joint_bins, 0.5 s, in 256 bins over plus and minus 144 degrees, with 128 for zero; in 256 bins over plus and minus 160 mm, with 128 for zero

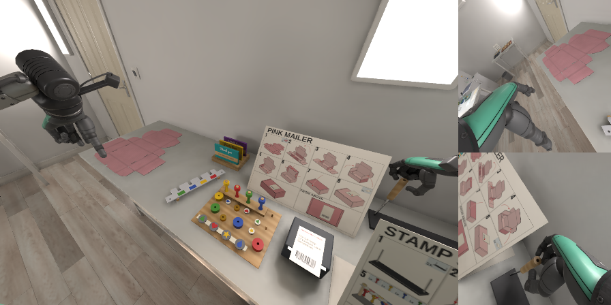R joints 111 78 -117 82 104 -42 -13, 547 -477 182, 2 2 -100, 98 19 2, 17, tips 17 24 106, 17 70 108, 6 44 74, -10 40 66, -22 39 60. L joints 114 85 -92 116 61 -106 88, 427 452 327, 1 0 -100, -42 -91 -1, 96, tips 15 12 123, 24 -106 124, 6 -107 125, -10 -40 66, -21 -39 59. Torso joints 296. Base. Head 9 31. Camera 122 13 568, 80 13 -58, 15 -99 -1

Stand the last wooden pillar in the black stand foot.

128 128 128 128 128 128 128 26 128 132 128 128 123 128 128 128 128 128 128 128 128 128 128 128 128 128 128 128 128 128 255 128 128 128 128 128 128 128 128 128 128 128 128 128 128 128 128 128 128 128 128 128
